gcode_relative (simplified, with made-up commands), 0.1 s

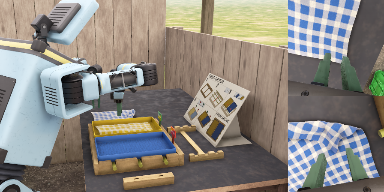R 509 -89 60, 1 -1 -100, -79 -61 0, 37. L 527 111 53, 0 0 -100, -77 64 0, 20. Base. Camera -641 -1131 600, 76 58 -28, 61 -79 1

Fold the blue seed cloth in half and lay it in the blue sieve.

T1 G91 G1 X-0.1 Y-0.1 Z-9.2 A0.0 B0.1 C1.2 S36.6
T2 G91 G1 X-0.7 Y0.0 Z-8.4
